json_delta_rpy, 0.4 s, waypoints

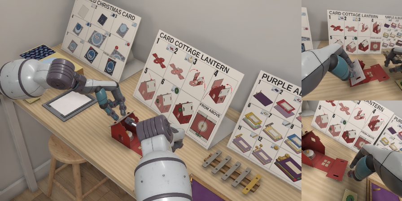R 799 -168 47, -1 13 -99, 100 7 0, 2, tips 21 42 153, 24 74 155, 9 54 93. L 778 60 97, 7 -57 -82, -99 -13 1, 2, tips 21 -42 153, 24 -75 155, 9 -54 93. Base. Camera 150 -786 1006, 53 57 -63, 73 -68 0

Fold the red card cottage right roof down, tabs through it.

{"right": {"position": {"x": -1.4, "y": 7.7, "z": -22.5}, "rotation": {"roll": 3.1, "pitch": 0.5, "yaw": 0.0}, "thumb": {"thumb_x": -0.5, "thumb_y": -0.2, "thumb_z": 0.0}, "index": {"index_x": -0.1, "index_y": 0.3, "index_z": 0.1}, "middle": {"middle_x": 0.0, "middle_y": 0.2, "middle_z": 0.3}}, "left": {"position": {"x": 0.0, "y": 0.0, "z": -0.1}, "thumb": {"thumb_x": 0.1, "thumb_y": -0.2, "thumb_z": -0.4}, "index": {"index_x": 0.0, "index_y": 0.1, "index_z": 0.0}, "middle": {"middle_x": -0.1, "middle_y": -0.8, "middle_z": -0.5}}, "base": {"forward": 0.1, "left": 0.1, "turn_left": 0.0}}
